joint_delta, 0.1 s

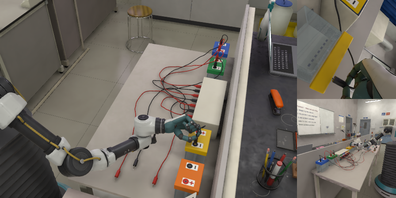R joints 7 44 65 -61 -52 25, 416 -721 166, -23 -97 0, 97 -23 11, 0, tips 17 37 106, 19 55 107, 6 45 63, -10 43 56, -22 41 51. Torso joints 333. Base. Camera -303 -917 1019, 64 37 -67, 51 -86 0

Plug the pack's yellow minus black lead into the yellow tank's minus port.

R503495488488505510500t502510495i502491495m500500501r500500501l500500500 B500500500
